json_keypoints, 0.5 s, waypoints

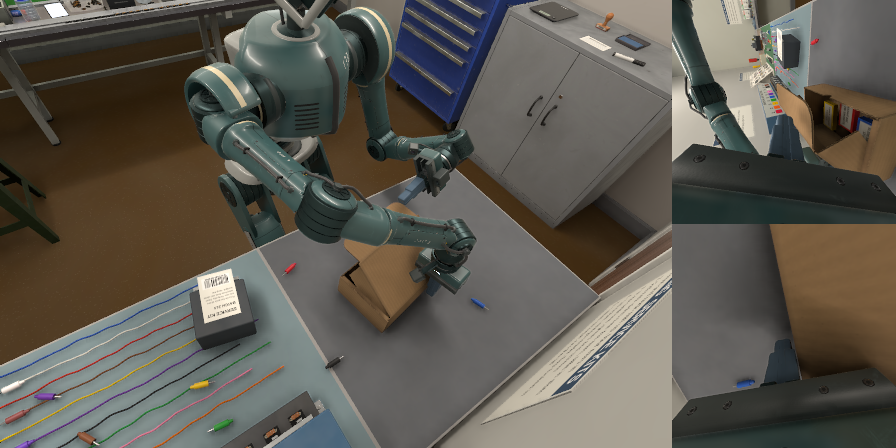R 547 -34 39, 9 -1 -100, -99 5 -9, 0. L 375 23 195, -5 -96 -27, 36 23 -90, 0. Base. Camera 588 -535 813, -35 49 -79, 74 67 9
{"right": {"points": [536.8, -32.3, 158.7, 557.3, -34.3, 40.1, 537.4, -33.3, 38.3]}, "left": {"points": [380.8, 138.5, 227.0, 378.6, 25.3, 185.9, 371.4, 20.7, 204.0]}, "base": [0.0, 0.0, 0.000]}

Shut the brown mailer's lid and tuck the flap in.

{"right": {"points": [535.6, -32.4, 157.4, 557.2, -34.7, 39.0, 537.2, -33.7, 37.0]}, "left": {"points": [374.1, 105.4, 218.4, 371.9, -7.9, 177.7, 364.7, -12.6, 196.0]}, "base": [0.0, 0.1, 0.000]}
